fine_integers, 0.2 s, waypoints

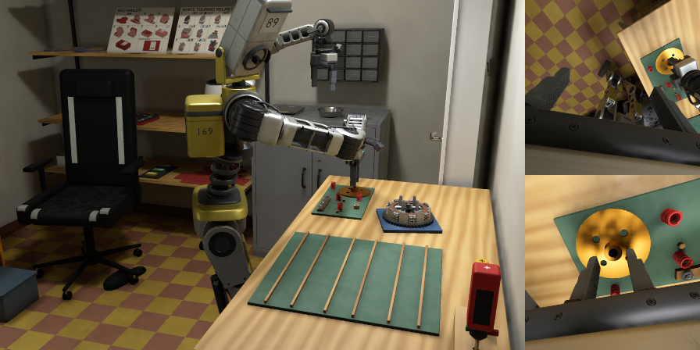R 442 96 51, 0 0 -100, -44 -90 0, 37. L 378 331 351, 0 0 -100, 35 -94 0, 110. Base. Camera -76 -1640 640, 11 95 -30, 99 -12 -1
44231,9592,5118,-30575,7177,17,3660,37840,33142,35080,-30899,-5603,12,11000,0,0,0

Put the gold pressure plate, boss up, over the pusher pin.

44331,9338,3538,-30580,7181,25,3660,37841,33138,35081,-30900,-5604,12,11000,-2,-1,-1
